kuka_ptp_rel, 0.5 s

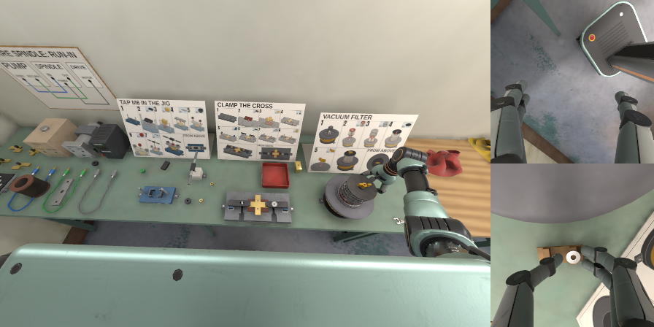R joints 23 39 52 36 -82 -50, 473 -574 889, 0 0 -100, 89 45 0, 27, tips 0 -23 146, 12 21 146, -12 21 146. L joints -58 32 123 18 -62 69, 109 330 832, 0 0 -100, -64 -77 0, 126, tips 0 75 145, 12 -74 147, -12 -74 147. Torso joints 861. Base. Camera 121 2 1609, 54 2 -84, 3 -100 0

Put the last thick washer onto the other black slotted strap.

R: PTP_REL {A1 0.70, A2 -0.67, A3 -2.22, A4 -0.66, A5 1.40, A6 -0.92}
